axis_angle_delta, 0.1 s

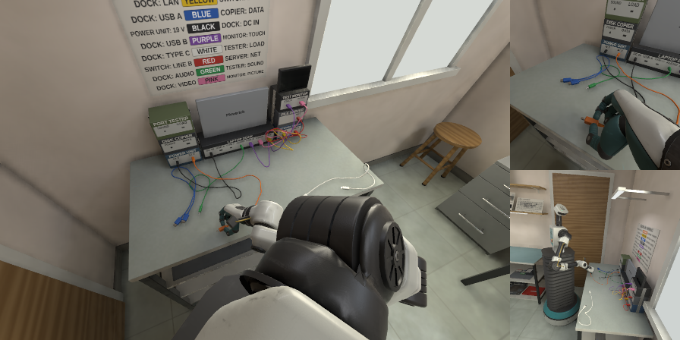R 299 -270 827, 22 44 -87, 90 -44 0, 2, tips 19 34 107, 19 57 108, 6 45 63, -10 42 56, -22 41 51. Base. Head -56 48. Camera 38 -70 1496, 36 -55 -75, -83 -56 1

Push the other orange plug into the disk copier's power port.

position: 0.6 -0.4 3.7; rotation: -0.35 -0.07 -0.93 3.1; gripper: 0.0; thumb: 0.2 2.1 -1.3; index: 0.3 -1.9 -1.4; middle: 0.0 0.0 0.0; ring: -0.1 0.1 -0.1; little: 0.0 0.0 0.0
base: 0.0 0.0 0.0
